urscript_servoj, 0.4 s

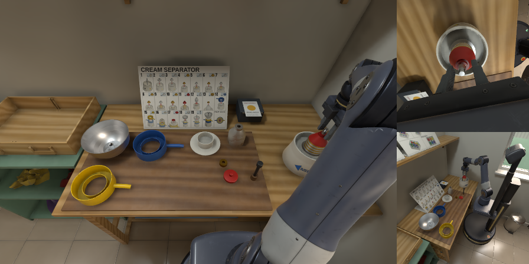R joints 37 33 70 0 77 -130, 456 -296 200, 0 1 -100, -100 -4 0, 37. Torso joints 436. Base. Head 0 48. Camera 20 153 680, 67 0 -74, 0 -100 0
servoj([0.6464, 0.5828, 1.2261, 0.0074, 1.3372, -2.2626])
rq_move(169)
set_torso([0.436])
set_base([0.000, 0.000, 0.0000])
set_head([0.0031, 0.8366])

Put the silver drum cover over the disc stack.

servoj([0.6078, 0.5749, 1.2045, 0.0487, 1.3944, -2.2064])
rq_move(134)
set_base([0.000, 0.000, 0.0001])
set_head([0.0042, 0.8370])
